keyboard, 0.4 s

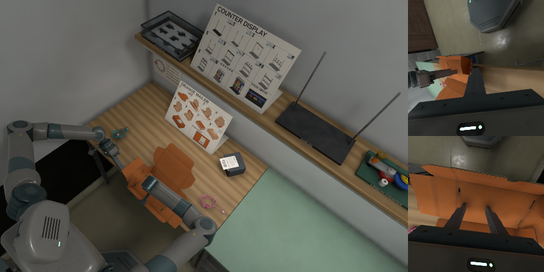R -87 1470 580, 14 98 15, -76 1 65, 58. L -303 1416 706, 48 77 -42, -57 64 51, 0. Base. Camera 2308, 9 82 57, 99 -11 0

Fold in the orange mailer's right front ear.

R> d6 r49 s40 k2 e1 j14 x58 L> d7 r54 w28 i11 j12 z30
